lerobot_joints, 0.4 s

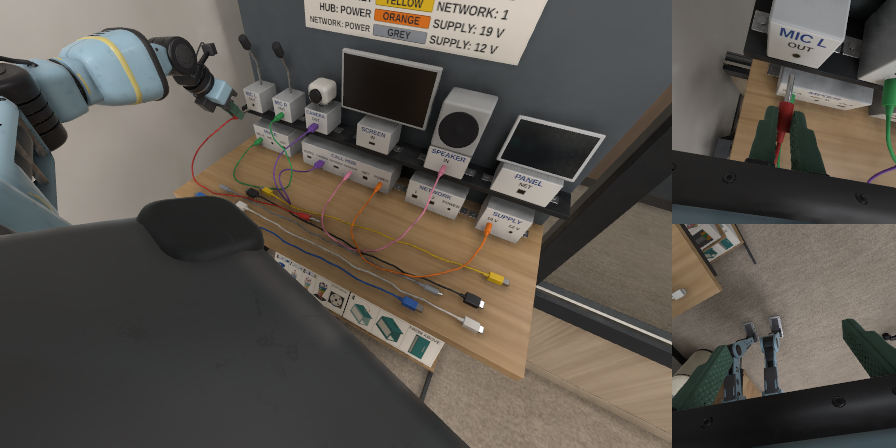R joints 152 56 -102 113 114 -98 56, 433 -276 306, 0 0 -100, 0 -100 0, 110. L joints 125 87 -105 65 101 -50 -12, 494 755 136, 54 12 -83, 24 -97 1, 14. Torso joints 395. Base. Head 44 50. Camera 174 54 514, 46 45 -77, 70 -71 0
{"right_j1.pos": 152.4, "right_j2.pos": 56.2, "right_j3.pos": -102.5, "right_j4.pos": 112.8, "right_j5.pos": 113.9, "right_j6.pos": -97.9, "right_j7.pos": 56.2, "right_grip.pos": 100, "left_j1.pos": 124.6, "left_j2.pos": 87.2, "left_j3.pos": -104.7, "left_j4.pos": 64.6, "left_j5.pos": 100.8, "left_j6.pos": -50.1, "left_j7.pos": -11.6, "left_grip.pos": 12, "t1.pos": 395.1, "forward.pos": 0.0, "left.pos": 0.0, "turn_left.pos": 0.0, "pan.pos": 44.4, "tilt.pos": 50.0}

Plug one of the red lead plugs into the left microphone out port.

{"right_j1.pos": 152.4, "right_j2.pos": 56.2, "right_j3.pos": -102.5, "right_j4.pos": 112.9, "right_j5.pos": 113.9, "right_j6.pos": -97.9, "right_j7.pos": 56.2, "right_grip.pos": 100, "left_j1.pos": 124.1, "left_j2.pos": 85.3, "left_j3.pos": -104.4, "left_j4.pos": 62.0, "left_j5.pos": 101.8, "left_j6.pos": -49.7, "left_j7.pos": -12.6, "left_grip.pos": 0, "t1.pos": 395.1, "forward.pos": -0.2, "left.pos": 0.0, "turn_left.pos": 0.0, "pan.pos": 44.3, "tilt.pos": 50.0}
